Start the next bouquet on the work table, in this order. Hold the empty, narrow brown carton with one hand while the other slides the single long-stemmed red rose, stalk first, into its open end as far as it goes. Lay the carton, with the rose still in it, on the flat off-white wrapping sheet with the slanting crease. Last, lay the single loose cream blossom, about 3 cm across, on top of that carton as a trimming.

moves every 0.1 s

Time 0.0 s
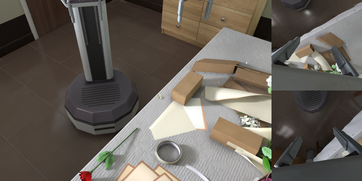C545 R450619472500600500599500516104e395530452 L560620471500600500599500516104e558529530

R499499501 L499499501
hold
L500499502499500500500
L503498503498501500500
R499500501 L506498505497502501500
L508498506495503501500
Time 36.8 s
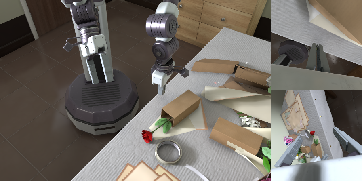C545 R473633391523577440446561557104e398565436 L527671412501600499452500413006e540572467

L506470493500503499500
L504479495500503499500
L501490499
L500495500
hold
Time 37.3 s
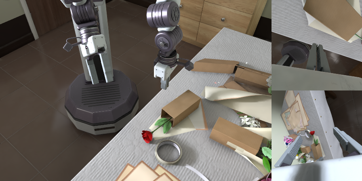C545 R473633391522577440446561557104e399565436 L529662410502600499448500415006e538567467

hold
hold
hold
L499500501
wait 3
L501497499499501500500
L505495495499504500500
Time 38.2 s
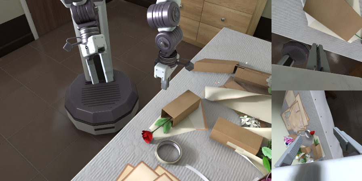C545 R473633391523577440446561557104e399565436 L530662409502600498447499415006e538567467

L512492486499508499500
L517492479499513498500
L522493472498516497500
L525497470497518497500e469519480
L523501472497516497500e468528479
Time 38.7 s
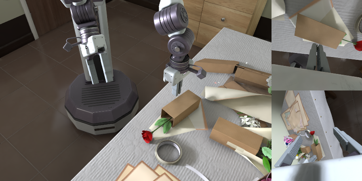C545 R472633391522577440446561557104e398565436 L539659399504600496431499428006e530569461

L517506480498513497500e469529482
L510509489499508498500
L503510496
L500508500
L499505502499500499500
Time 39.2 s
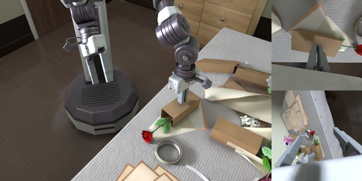C545 R473633391522577440445561557104e399565436 L544664392505600494422500437006e521578456

L499502503
hold
hold
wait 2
L498499504
L498498504
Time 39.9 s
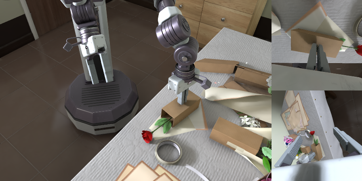C545 R472633391522577440446561557104e399565436 L544664392506600493422500437006e522578456

hold
hold
hold
L499501504
L499503504
L499503503
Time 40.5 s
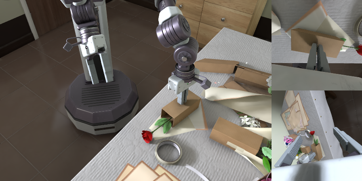C545 R473633391522577440446561557104e399565436 L544665393506600493422500437006e523578457

L498501502500500500511
L498497503
L498495503500500500528
L499493503
L499494503
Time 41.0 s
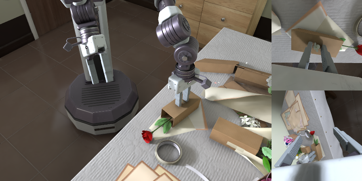C545 R473633391522577440445561557104e399565436 L544664392506600493422500437033e523578457

L500495504
L501497506
L505498508
L508497510
L509495511
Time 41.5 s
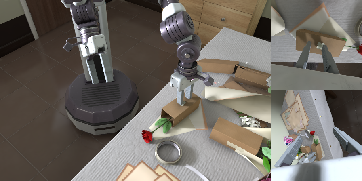C545 R473633391523577440445561557104e399565436 L547663395506600493422500437034e526576458

L509492511e509499504
L507487510
L504480508500500500540
L500473509500500500540
L497469512500500500540
